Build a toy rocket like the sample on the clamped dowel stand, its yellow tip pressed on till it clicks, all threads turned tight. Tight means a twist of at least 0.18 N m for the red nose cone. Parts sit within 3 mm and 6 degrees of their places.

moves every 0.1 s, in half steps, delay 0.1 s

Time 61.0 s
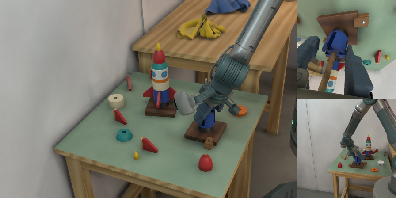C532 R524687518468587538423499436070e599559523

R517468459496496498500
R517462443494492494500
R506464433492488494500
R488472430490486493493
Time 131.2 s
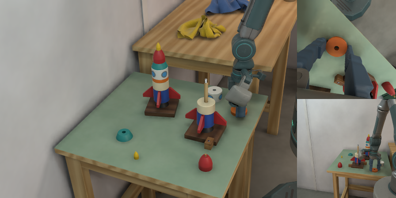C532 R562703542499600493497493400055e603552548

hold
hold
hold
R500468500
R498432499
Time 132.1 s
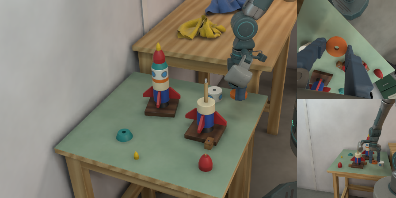C532 R561682540499600494497494400055e620545549

R464380469
R453388461
R439402449
R430416440
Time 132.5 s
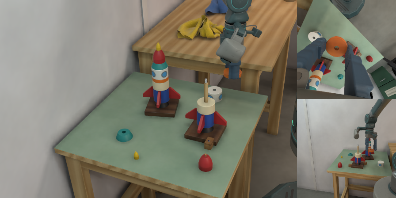C532 R552658534500600494497494400055e632542549

R422440433
R420462430
R428486439
R446502453
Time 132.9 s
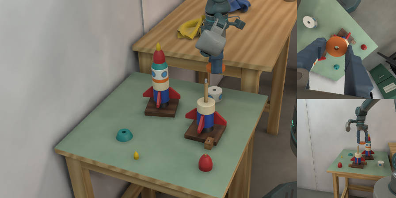C532 R536647520500600494497494400055e623545545

R471508473
R489508487
hold
hold
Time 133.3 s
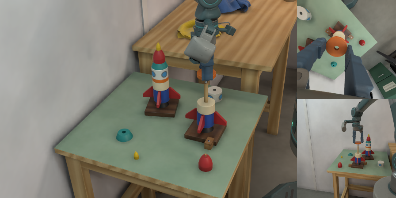C532 R530649514500600493497493400055e615547542

hold
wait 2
R503502504
R503508504
R503516504
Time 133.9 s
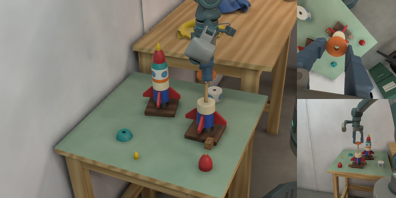C532 R530649515500600493497493400055e615548542

R504524502
R504534502
R502544501
R502552501
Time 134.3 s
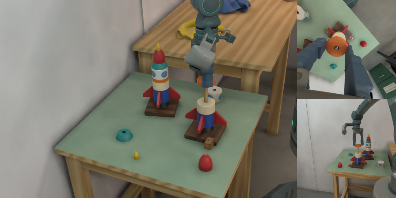C532 R530656515500600493497493400055e613548541

R504558502
R504558502501500503500
R504556502
R504540502
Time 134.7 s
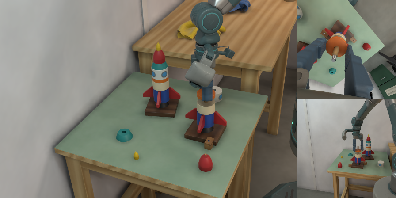C532 R530668515500600494497493400055e608551540

R502520501
R504504502
R504502502500500500513
hold
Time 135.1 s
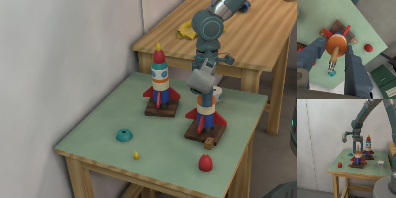C532 R530672515499600494497494400055e606552539

hold
hold
R504500502
hold
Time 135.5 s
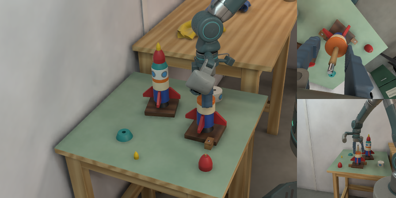C532 R530673515499600494497494400068e605552539

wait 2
R501494498
R503492495
R511486497
R520480504
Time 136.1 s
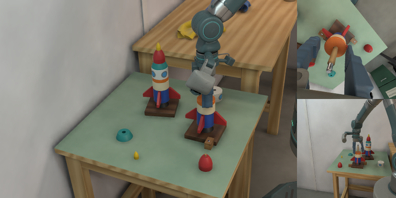C532 R530672514500600494497494400068e605552539

R533472520
R538466534
R541466558
R539472575503500499500
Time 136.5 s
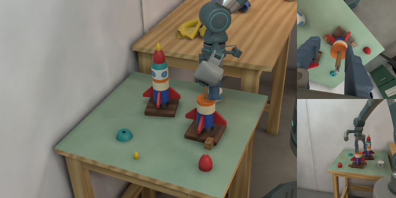C532 R537667519499600494497493400068e612549541

R535484596
R530496609505500498507
R524516617
R518534614507500499500
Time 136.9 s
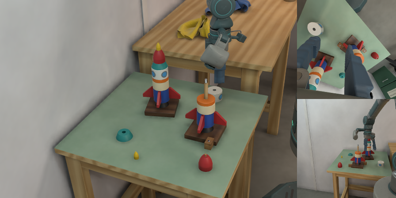C532 R543665540499600495497495400069e621545548

R511554606
R506566591507500499500
R500576572
R497574553
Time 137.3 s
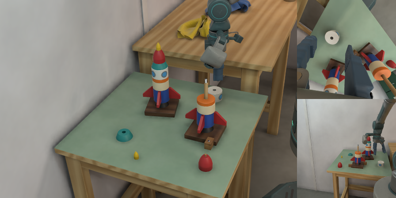C532 R545677560500600498497498400075e616547554

R497558530504500500500
R500536513
R501516503
hold
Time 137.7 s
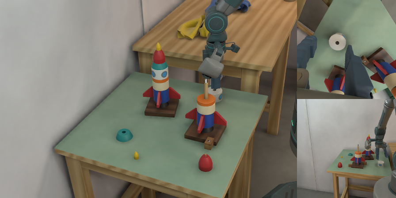C532 R544688566500600500497500400075e606551557

hold
hold
R503508499
R503522499
R503540499
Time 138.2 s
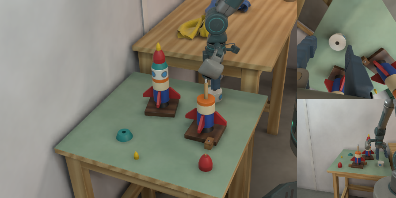C532 R544688566500600500497500400075e605552557

R502548501
R502542501
R501528503499502502485
R503512504
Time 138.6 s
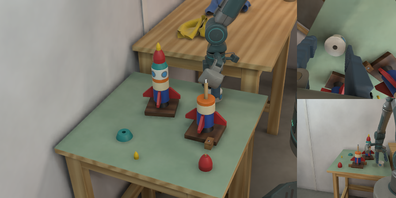C532 R544698566501600500497500400075e598555558

R503506506
hold
hold
hold
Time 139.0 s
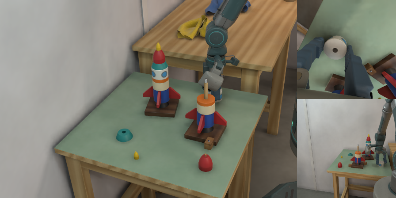C532 R544700567500600500496500400060e597556559

R500496500500500500490
hold
R503498499
hold
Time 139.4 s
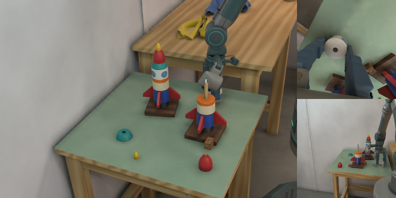C532 R544700567500600500496500400057e597556559

R503498499
hold
R502498501500500500490
hold
hold
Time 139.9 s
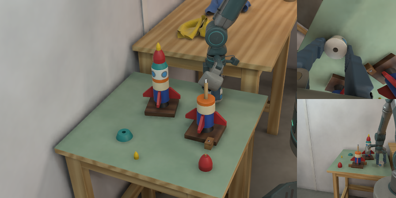C532 R544700567500600500496500400057e597556559

hold
hold
R502468496500498500500
R500434491500492500500
R500398482500480500500
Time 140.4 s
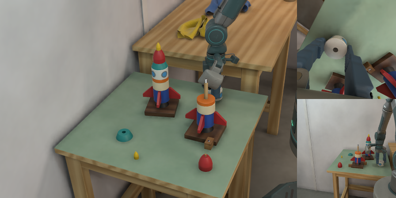C532 R544696566500600500497500400056e598555559

R498382474500466500500
R496374461500454500500
R494378452499446497500
R494384440499442497500
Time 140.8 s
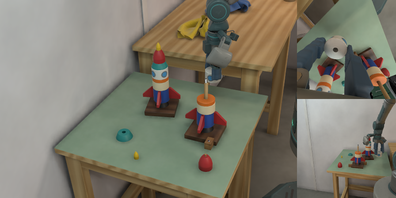C532 R543672560499600500524501403056e615547554

R490392429498438499500
R487404414498438499500
R485416401498440499500
R483438391498446499500
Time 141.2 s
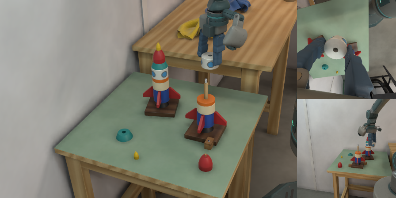C532 R541651544499600500562501422056e626544550

R482458389498452499500
R483484400498464499500
R486500420498476499500
R493508453498486499500
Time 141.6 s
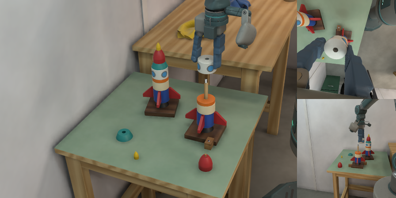C532 R537644523500600500583500444056e624544545

R500506479
hold
R503500499499500502500
hold
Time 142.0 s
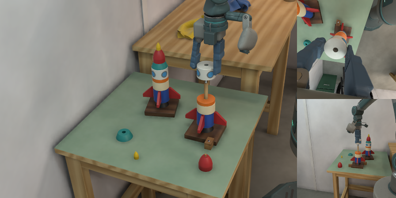C532 R536645518500600500585500448056e621545543

hold
R502504501
R502510501
R502516501
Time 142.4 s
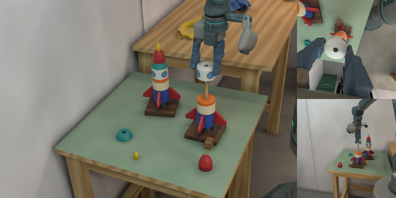C532 R536646518500600500585500448056e621545543

R502522501499500502500
R504534502
R502548501
R502566501
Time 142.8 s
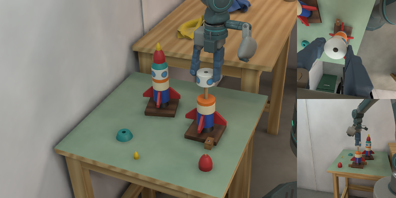C532 R536653518499600499585500448056e619546542

R502576501
R504556502
R504526502
R504506502
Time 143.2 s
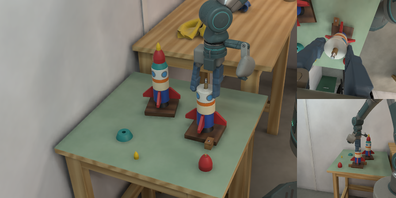C532 R536666518499600500585500448056e613548540

R502506501498500499514
hold
hold
hold
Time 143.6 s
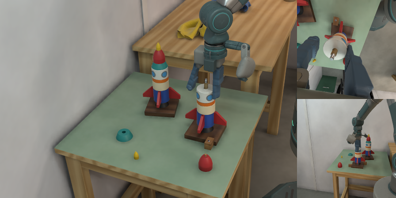C532 R536667518500600499585500448071e613549540

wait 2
R504496500
R506494497
R503496486
R494498474
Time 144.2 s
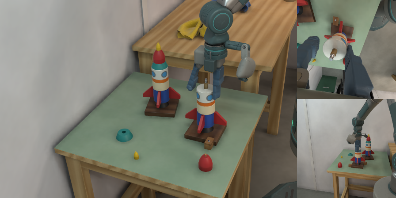C532 R536667518499600499585500448071e613549540

R477504463
R462508457500496500500
R441512462500488500500
R425514471500482500500
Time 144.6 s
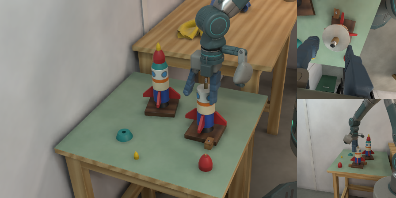C532 R532668511500600499586500449071e608551537

R407520487499476497500
R396524499498468499500
R390528514498464499500
R392526524498464499500
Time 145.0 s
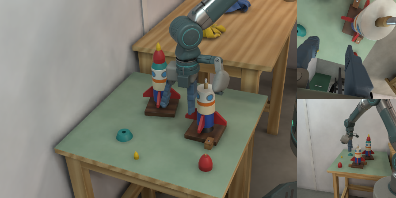C532 R513672507502600499593498464071e592562533

R394528532500466500500
R396530537500468500500
R399532541499476502500
R401534545499484502500
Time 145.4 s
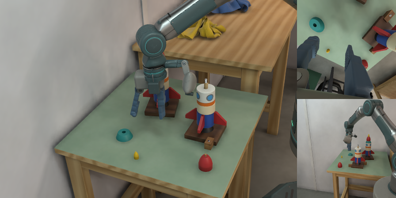C532 R490679512504600499599496489071e574578533

R414532542501492503500
R431532536
R458520523
R483510511
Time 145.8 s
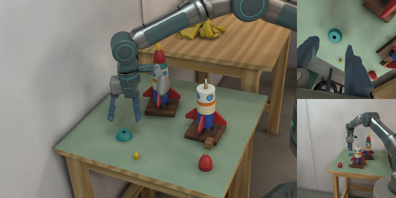C532 R472686520504600500600496497071e560598536

hold
hold
hold
hold
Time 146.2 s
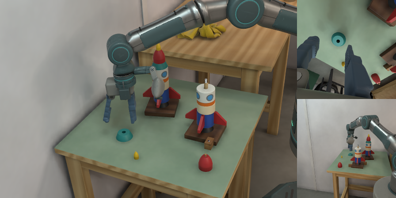C532 R469688522503600500600497496071e559601536

R504508502
R505520503
R504536502
R504544502
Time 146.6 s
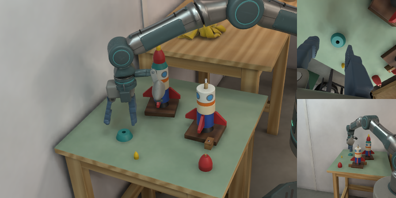C532 R470691522503600500600497496071e559601536

R502548501
R502546501
R502538501
R502526501
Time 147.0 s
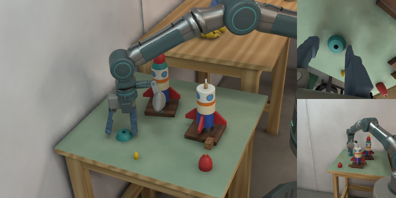C532 R469702522504600500600496496071e557606536

R502514501
R502508501
hold
hold
R500504500500500500490
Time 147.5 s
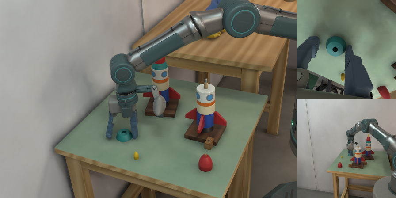C532 R469704522503600500600497496071e556608536

R499506502500500500477
R497506501
hold
hold
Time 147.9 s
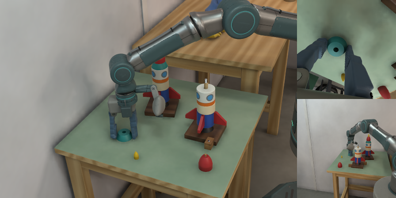C532 R469704522503600500600497496053e556609536

R504506500500500500492
hold
hold
R509480500499498497504
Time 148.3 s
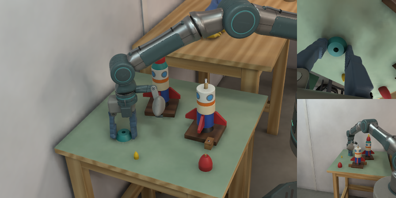C532 R469704522502600500600498496052e556608536

R515452501
R530412503
R548384503500500500504
R563374502
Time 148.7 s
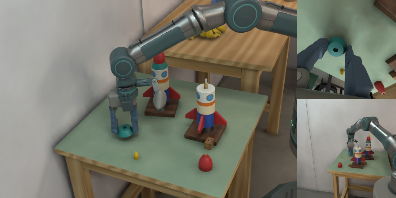C532 R471696522504600500600496497051e559601537

R569380503
R578390503
R585394502
R597402502
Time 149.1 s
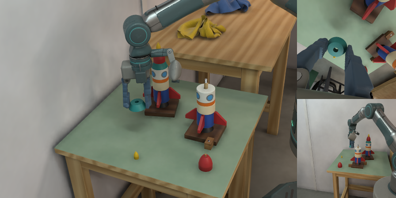C532 R484672522503600499600497497051e573578538

R604412501
R612424499
R617436497
R626452497
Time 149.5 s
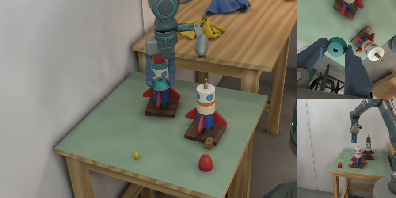C532 R505654523502600499600498497051e593559540

R628468498
R615488498
R592502497
R557508499
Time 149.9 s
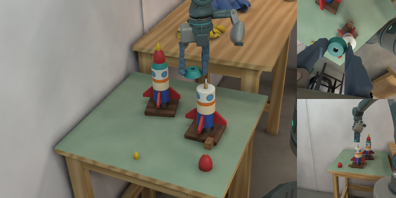C532 R530647522502600500600498497051e615548543

R528506499
hold
hold
hold
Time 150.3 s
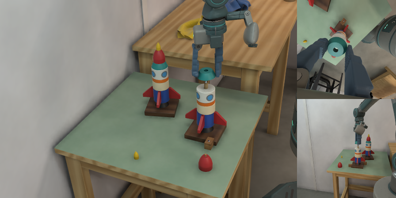C532 R537649522504600500600496497051e619546543

hold
hold
R501502503499500502500
R500508504498500504500
R502518505
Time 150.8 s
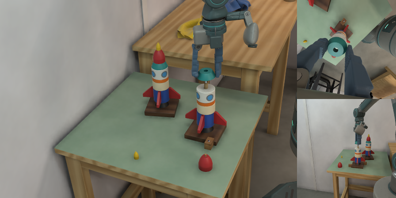C532 R537650522503600499600497497051e619546543

R504524502
R503536499
R502544501
R502536501
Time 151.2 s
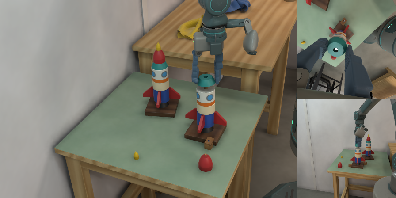C532 R537656522502600499600498497051e618547543

R502518501
R502506501
R502504501500500500517
hold
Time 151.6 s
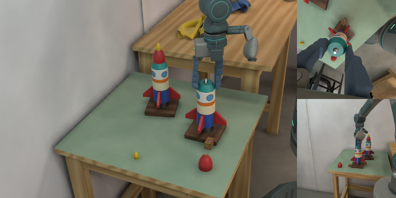C532 R537660522501600499600499497051e616547543

hold
R502500501499500497500
hold
hold
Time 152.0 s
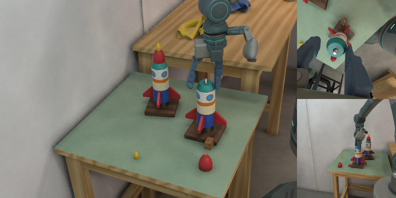C532 R537661522502600499600498497068e616547542

R506498501
R509498500
R509500487
R510506473500498500500
